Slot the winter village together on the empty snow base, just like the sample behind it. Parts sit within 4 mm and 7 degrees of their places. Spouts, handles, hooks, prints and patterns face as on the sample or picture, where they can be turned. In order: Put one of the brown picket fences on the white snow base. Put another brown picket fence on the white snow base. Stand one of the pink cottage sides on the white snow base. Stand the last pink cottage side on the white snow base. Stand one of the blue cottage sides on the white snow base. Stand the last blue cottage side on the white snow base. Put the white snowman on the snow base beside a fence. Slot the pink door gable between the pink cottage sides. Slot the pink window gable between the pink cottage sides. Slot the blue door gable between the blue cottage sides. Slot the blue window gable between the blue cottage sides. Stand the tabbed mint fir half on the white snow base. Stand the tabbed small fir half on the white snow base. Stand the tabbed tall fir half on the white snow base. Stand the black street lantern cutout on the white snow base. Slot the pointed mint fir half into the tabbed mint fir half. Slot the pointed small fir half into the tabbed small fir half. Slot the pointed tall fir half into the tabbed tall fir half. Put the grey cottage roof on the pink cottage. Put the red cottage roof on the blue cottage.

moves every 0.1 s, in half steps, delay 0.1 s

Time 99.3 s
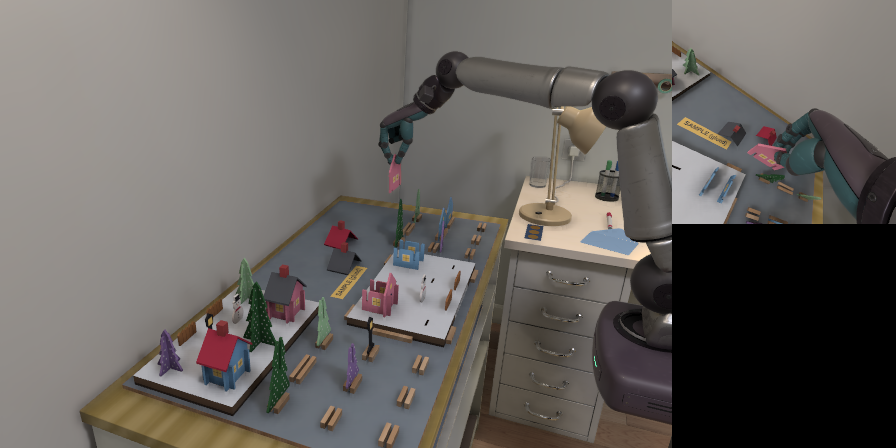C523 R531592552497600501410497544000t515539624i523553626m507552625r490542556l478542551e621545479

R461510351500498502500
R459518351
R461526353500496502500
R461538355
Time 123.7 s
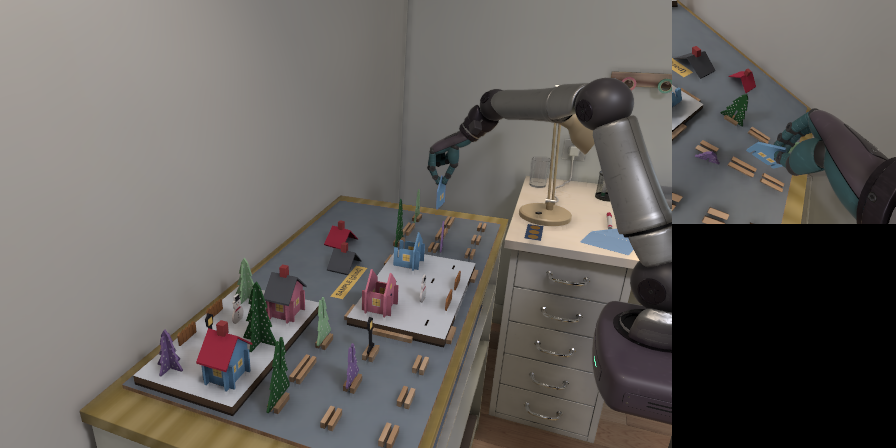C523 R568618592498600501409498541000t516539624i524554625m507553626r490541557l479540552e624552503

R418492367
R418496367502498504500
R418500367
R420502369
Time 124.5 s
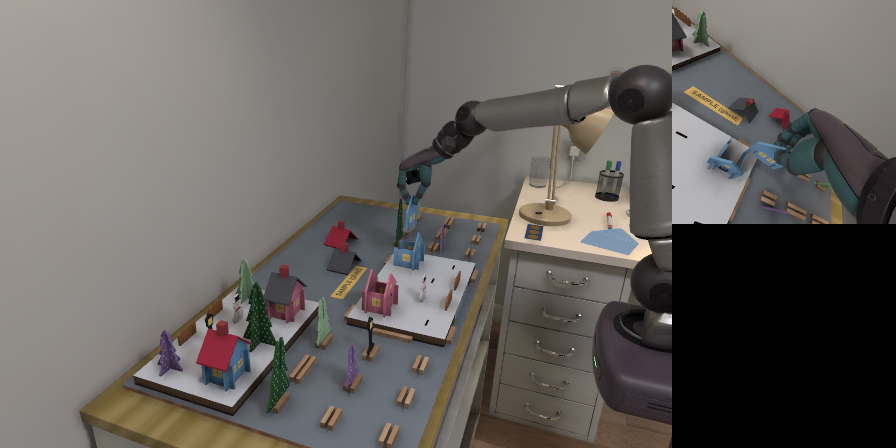C523 R543618553496600502409496541000t516539624i524554625m506552626r490542556l478541551e627544481

R468524447
R485518470502500502500
R494512486t500516494r500501499l500501500
hold
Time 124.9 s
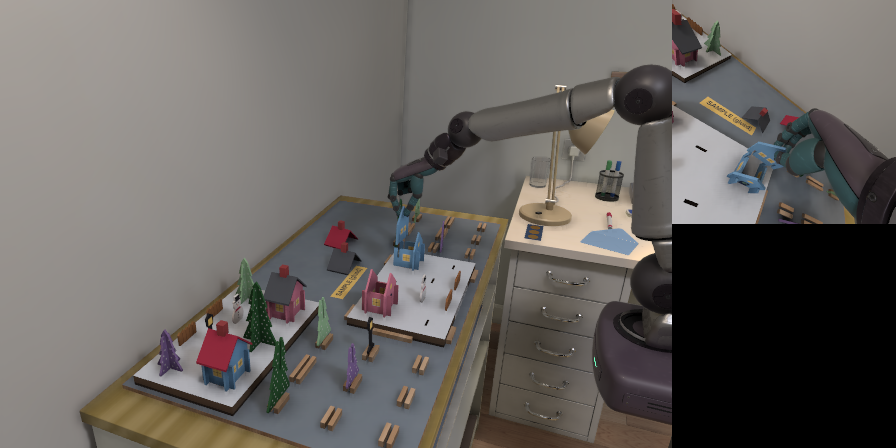C523 R537621544495600502409494541000t516539624i524554625m506552626r490542556l478541551e628543478

hold
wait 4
R504500502
hold
hold
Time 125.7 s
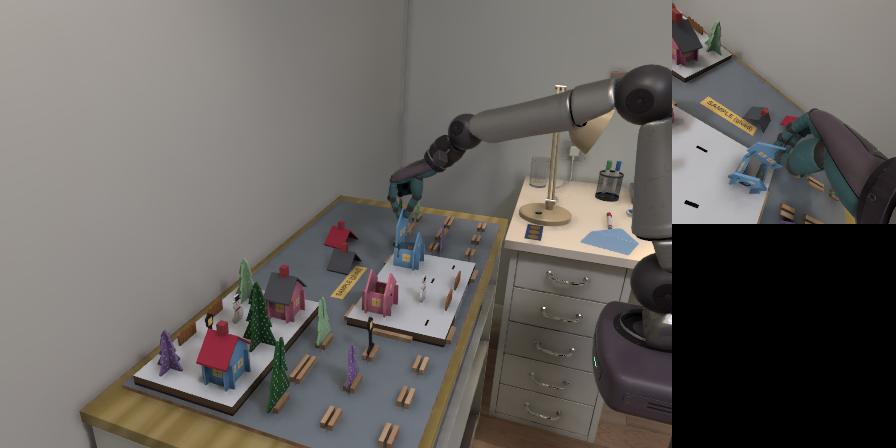C523 R537622544494600503409494541000t515539624i524554625m506552626r490543556l478542551e628543477

hold
R502498500
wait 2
R502502500502492498500
R500508498504486496500
R500512500504486498500
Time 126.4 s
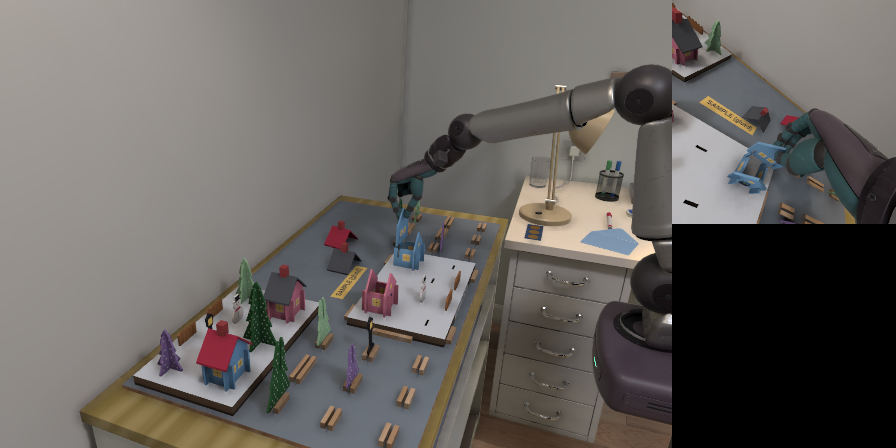C523 R537622544494600503409494540000t515539624i524554625m506552626r490543556l478542551e628543478

R500512500502490498500
R502514500
R502516500
R502524498
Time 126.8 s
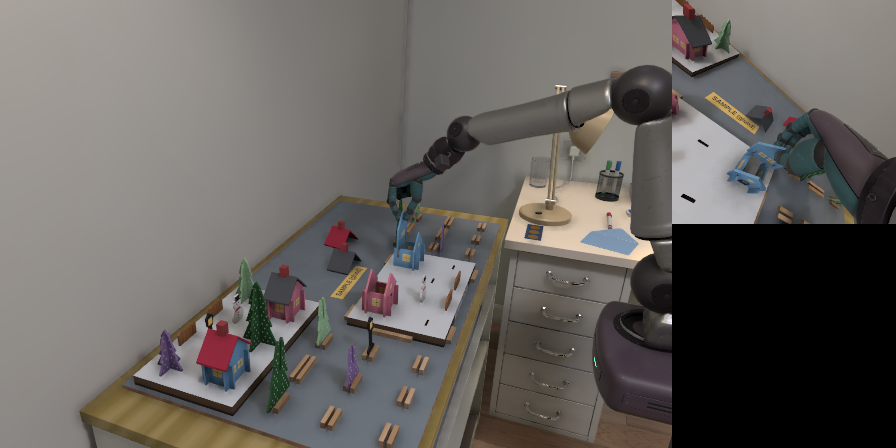C523 R537624544496600504406495534000t515539624i524554625m506552626r490543556l478542551e627544479

R502530498e488504502
R502526498e488502502
hold
hold
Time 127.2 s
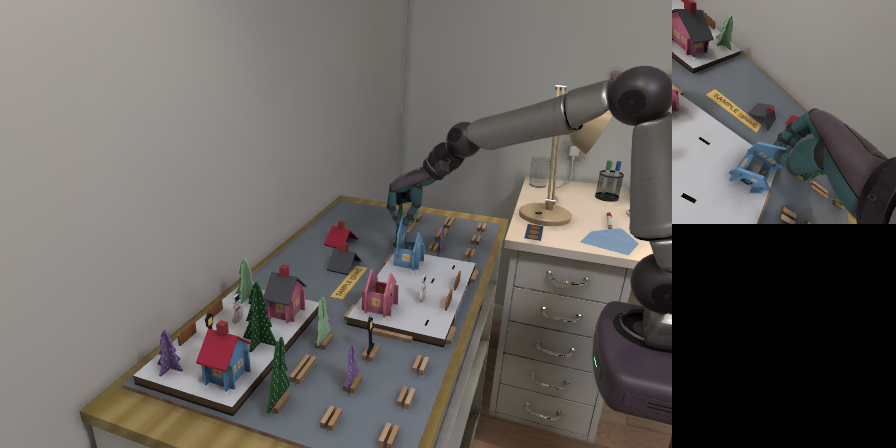C523 R537627544496600504406495534000t515539624i524554625m506552626r490543556l478542551e626544479

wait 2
R502504498
hold
R502510498
R504514498500500502500
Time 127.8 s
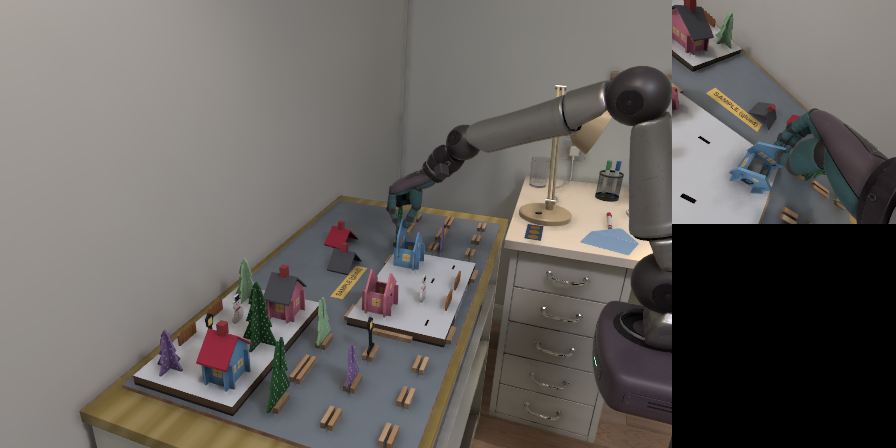C523 R537628544496600504406495534000t515539624i524554625m506552626r490543556l478542551e625544479

R504518498
R504522498
R502528500
R502534500
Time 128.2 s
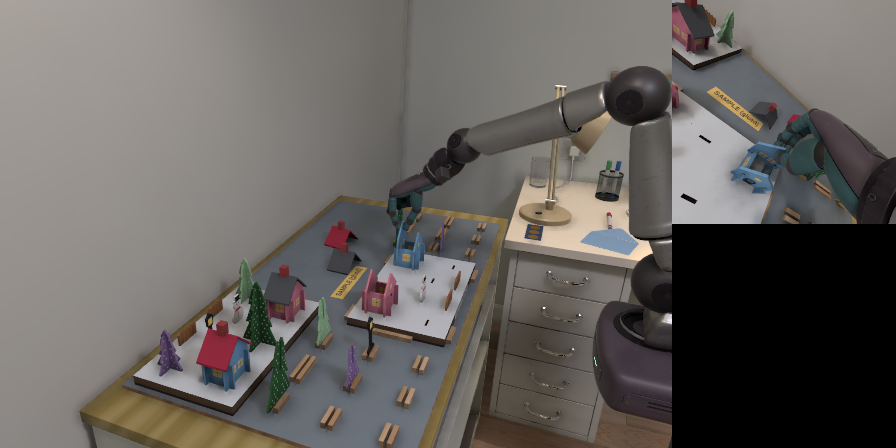C523 R537630544495600504406494534000t515539624i524554625m506552626r490543556l478542551e625544480

R502540498
R502540498
R502530498
hold
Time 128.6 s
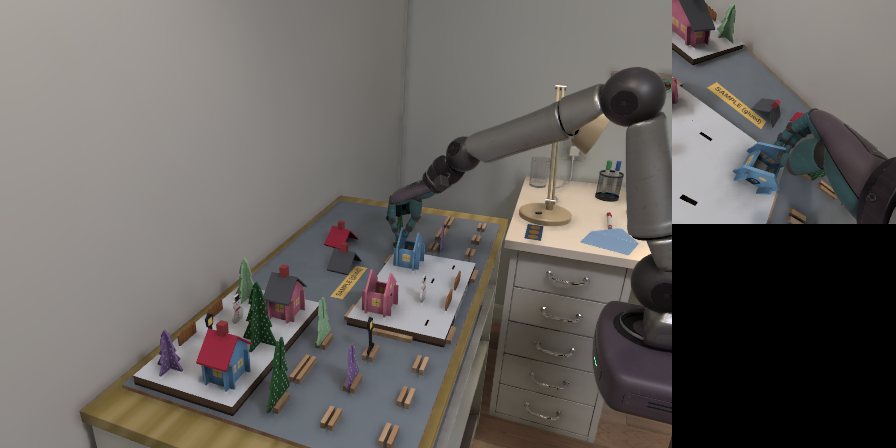C523 R537635544495600504406494534000t515539624i524554625m506552626r490543556l478542551e624545482

hold
hold
R502508498t500512495i499496498m499493496
R502502498t500504499i500499500m500497499
R502500498t500499500i500501500m500501500
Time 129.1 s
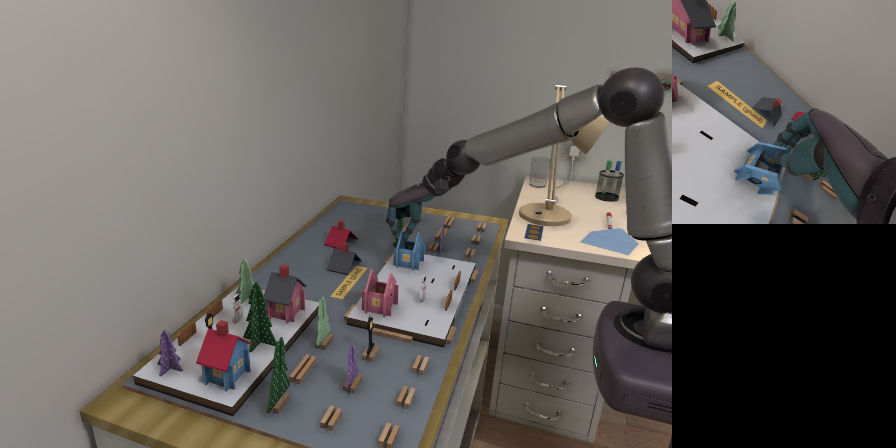C523 R537636544494600504406493534000t515539624i524554625m506552625r490543556l478542551e623545482

R502496498t500497500i500503500m500503500
R502482500t500495500i500505500m500505500
R502464498t500493500i500508500m500510500r500498504l501498502
R498442492t500496500i500505500m500507500r500499504l500499503
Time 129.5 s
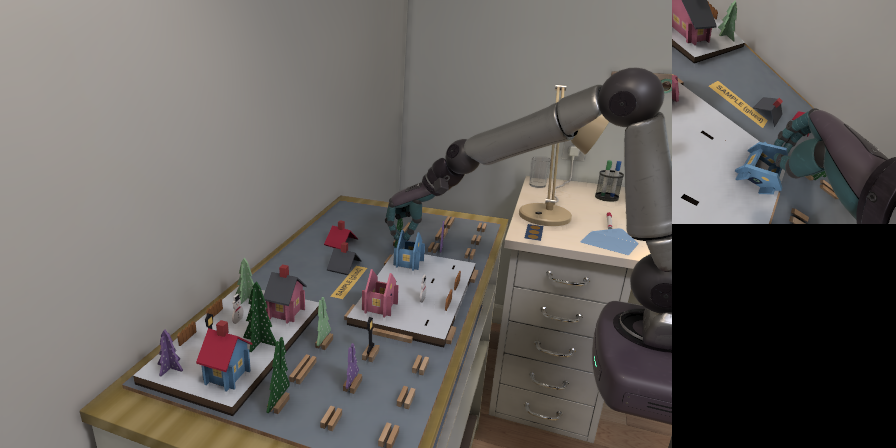C523 R537635544495600504406494534008t515535624i524558625m506556625r490543556l478542551e623545482

R491428480498500500500r500498507l501498506
R472428451498502498500l500500504
R452436422r500500504l500500502
R437452396498502498500i500500501r500500502l500500502
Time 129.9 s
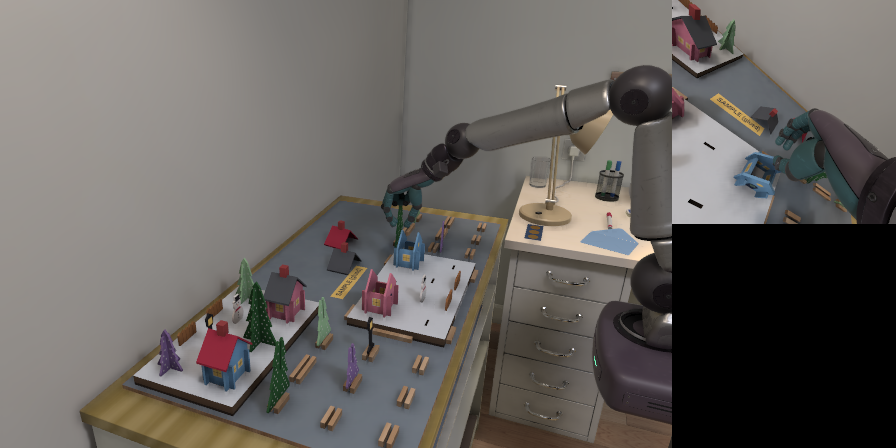C523 R535625540495600503406494534015t515532624i524562625m506562625r490540563l478540557e626544478

R430466384498504498500r500500502
R426478378r500500502
R424484376l501500501
R424490374498502498500r500500501
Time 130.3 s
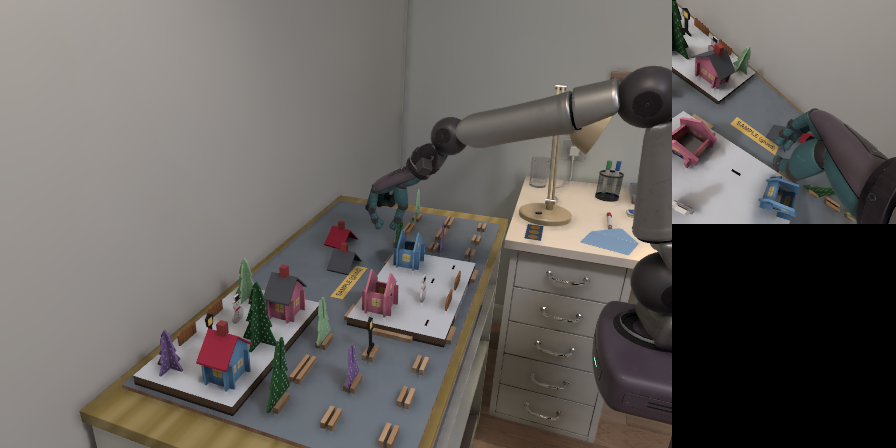C523 R524620522497600503407496536015t515532624i524562626m506562625r490541565l478540558e625543472

R424494374498504498500
R424498374l500499501e457516453
R424500374e452520448
R424504374498502500500
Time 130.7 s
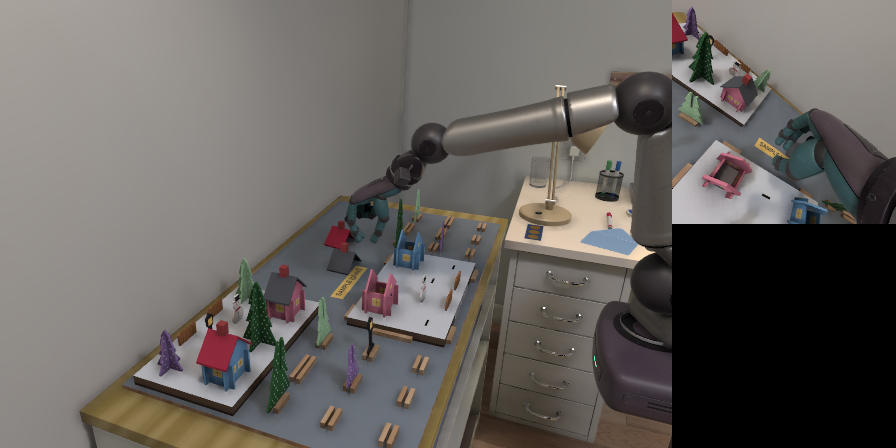C523 R512619503498600502407497538015t515532624i524562626m506562625r490540566l479539559e620545466

R424508376498504500500
R426514378498504498500
R430520382
R437528394
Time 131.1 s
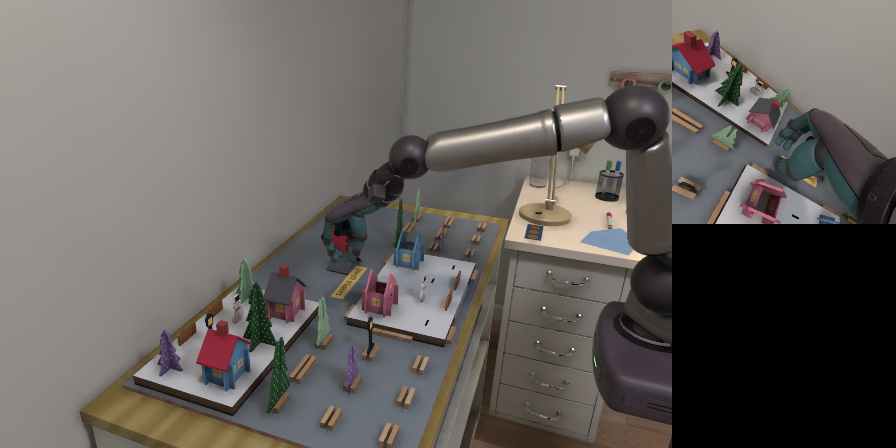C523 R499621484499600501408498539015t515532624i524562626m506562625r490540566l479539560e612549458

R447536410498502500500
R462540437498504500500
R475540459
R489530480
